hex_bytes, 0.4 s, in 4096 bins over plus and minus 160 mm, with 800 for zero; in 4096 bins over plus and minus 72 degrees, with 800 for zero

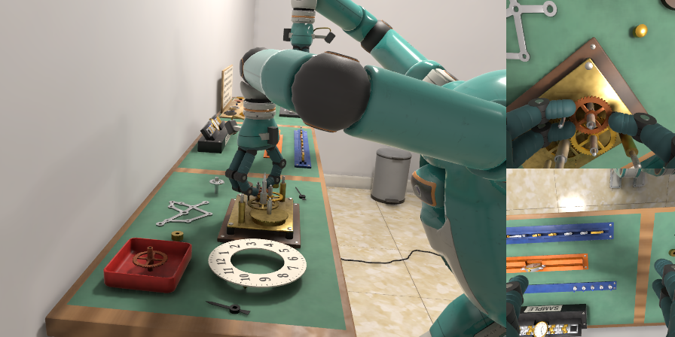R 124 143 1235, 0 100 0, -8 0 -100, 126, tips 0 -75 146, 12 74 147, -12 74 147. L 25 311 856, 4 100 0, 70 -2 71, 29, tips 0 25 130, 12 -21 130, -12 -21 131. Base. Camera 355, 1 30 96, 100 -5 0

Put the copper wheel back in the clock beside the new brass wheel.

8008008008008008000008008008008008008008008008008047FC806800800800B2880086480F80079C80C8007A580B800800800
